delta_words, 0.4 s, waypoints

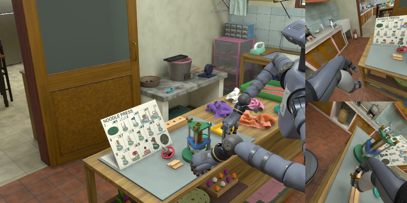R 421 892 1654, 0 100 0, -83 0 -56, 4, tips 15 32 124, 16 59 125, 7 44 66, -10 41 59, -21 41 53. L 168 743 1106, 4 91 42, 100 0 -9, 15, tips 15 -26 124, 15 -68 125, 7 -43 74, -10 -40 66, -22 -39 59. Base. Camera 978, -1 37 93, 100 3 0

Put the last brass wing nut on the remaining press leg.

R left 34 up 63 near 17 ccw 24 tipright 1 close 4t501506498i501494498m500500500r500501500l501500500 L right 0 open 1t500500500i500500500m500500500r500500500l500500500 B500500500
